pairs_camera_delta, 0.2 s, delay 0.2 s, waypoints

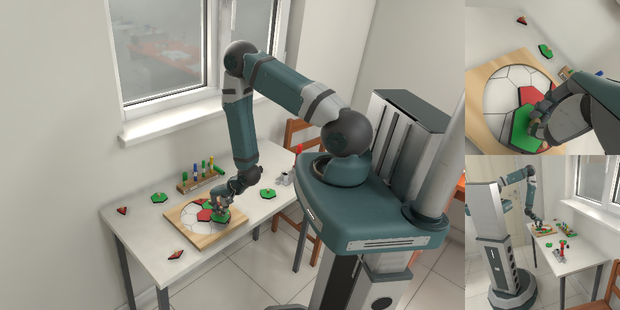R -47 208 1170, -2 87 50, -75 -34 56, 5, tips 15 33 125, 24 53 126, 7 53 125. Base. Camera 859, 4 -85 -52

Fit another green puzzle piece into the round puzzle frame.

position x=-3 y=+12 z=+3 rotation rx=-0.4 ry=-0.5 rz=+0.1 grip=-5 thumb thumb_x=+0 thumb_y=+4 thumb_z=-2 index index_x=-1 index_y=-2 index_z=-1 middle middle_x=+0 middle_y=-2 middle_z=-1 | base forward=+0 left=+0 turn_left=+0.0
